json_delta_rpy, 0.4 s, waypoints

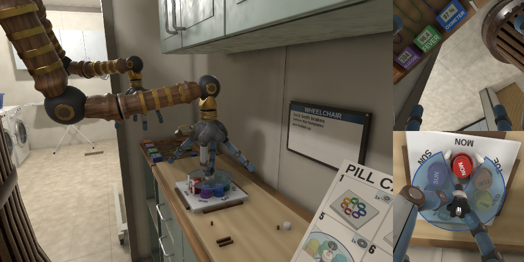R 610 -203 113, 0 0 -100, 68 73 0, 29, tips 0 -24 179, 145 0 158, 0 24 179, -146 0 158. L 483 293 200, 0 0 -100, 0 -100 0, 195, tips 0 110 179, 110 0 179, 0 -110 179, -110 0 179. Base. Camera 242 -894 457, 41 88 -25, 90 -43 -3

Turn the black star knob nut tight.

{"right": {"position": {"x": 0.0, "y": -0.2, "z": -0.2}, "rotation": {"roll": 0.0, "pitch": 0.0, "yaw": -49.4}, "grip": 0.06, "thumb": {"thumb_x": 0.0, "thumb_y": 9.0, "thumb_z": -5.0}, "index": {"index_x": -12.8, "index_y": 0.0, "index_z": 10.0}, "middle": {"middle_x": -1.0, "middle_y": -11.0, "middle_z": -6.0}, "ring": {"ring_x": 13.5, "ring_y": 0.0, "ring_z": 10.6}}, "left": {"position": {"x": -0.1, "y": -0.4, "z": 0.3}, "rotation": {"roll": 0.1, "pitch": 0.0, "yaw": 0.0}}, "base": {"forward": -0.1, "left": -0.1, "turn_left": 0.0}}
